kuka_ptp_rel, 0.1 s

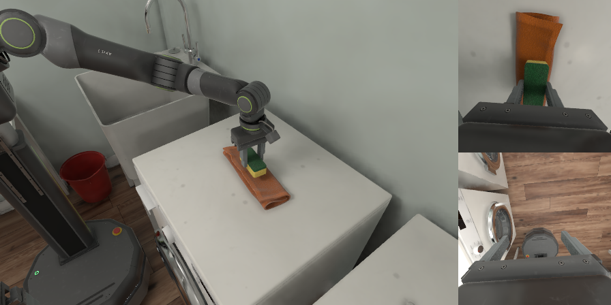R joints 56 -18 63 -5 -116 24, 599 27 139, 0 0 -100, 0 -100 0, 110. L joints 17 60 65 57 -94 -26, 453 641 64, 0 0 -100, -15 -99 0, 42. Torso joints 773. Camera 917 279 627, -63 39 -67, 56 83 -5

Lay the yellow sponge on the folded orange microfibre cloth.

R: PTP_REL {A1 -0.04, A2 -0.02, A3 0.08, A4 -0.04, A5 -0.03, A6 -0.02}
L: PTP_REL {A1 -0.17, A2 -0.38, A3 -0.43, A4 -0.29, A5 0.55, A6 -0.30}
L: GRIP(40.7)
